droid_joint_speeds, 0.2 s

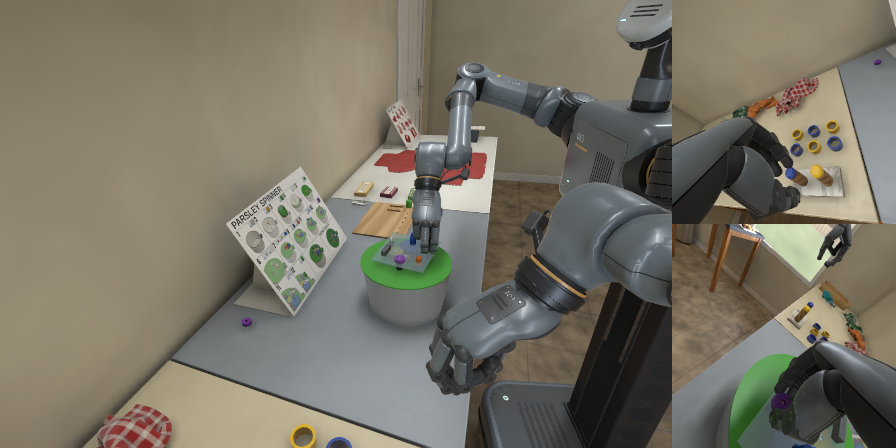R joints 98 57 -98 122 97 -31 0, 468 37 172, 0 -1 -100, 17 99 -1, 16, tips 16 30 123, 25 63 124, 6 64 124, -13 42 57. L joints 97 125 -101 100 -80 52 -173, 474 519 289, 0 -1 -100, -97 -25 1, 23, tips 16 -27 124, 25 -67 125, 6 -67 125, -13 -40 66. Torso joints 692. Base. Camera 565 835 662, 15 -87 -47, -99 -13 -7

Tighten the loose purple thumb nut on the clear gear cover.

[0.12, 0.08, -0.35, 0.30, -1.47, 0.14, 1.97, 0.98, 0.000, 0.000, 0.000, 0.000, 0.000, 0.000, 0.000, 0.000, 0.000, 0.000, 0.000, 0.000, 0.00, 0.01, 0.01, 0.01, -0.01, 0.01, 0.01, 0.76, 0.000, 0.000, 0.000, 0.000, 0.000, 0.000, 0.000, 0.000, 0.000, 0.000, 0.000, 0.000, 0.000, 0.000, 0.000, 0.00]
